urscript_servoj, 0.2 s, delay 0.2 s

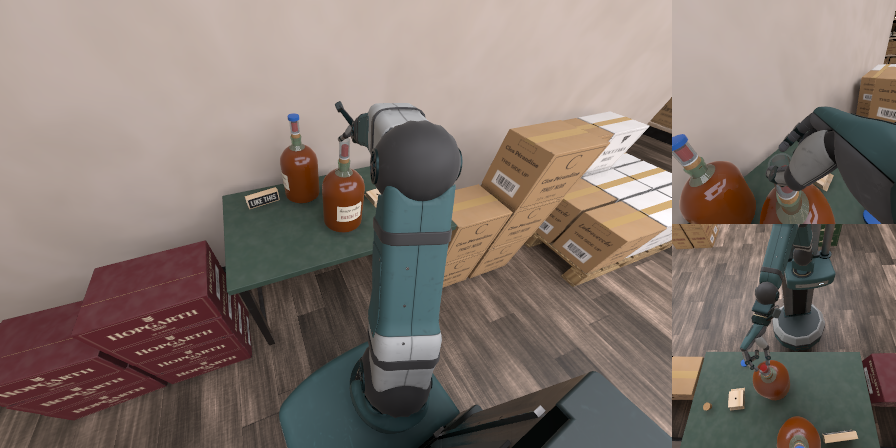R joints 25 19 96 5 64, 693 -261 400, 74 25 -63, 32 -95 1, 15, tips 15 26 124, 15 69 125, 7 43 72. Torso joints 521. Camera 11 135 794, 61 -32 -72, -47 -88 0
servoj([0.4450, 0.3282, 1.6763, 0.0883, 1.1134])
rq_move(216)
set_thumb([0.015, 0.026, 0.124])
set_index([0.015, 0.069, 0.125])
set_middle([0.007, 0.043, 0.072])
set_torso([0.521])

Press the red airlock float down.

servoj([0.4711, 0.2600, 1.7131, 0.1204, 1.1127])
set_middle([0.007, 0.043, 0.074])
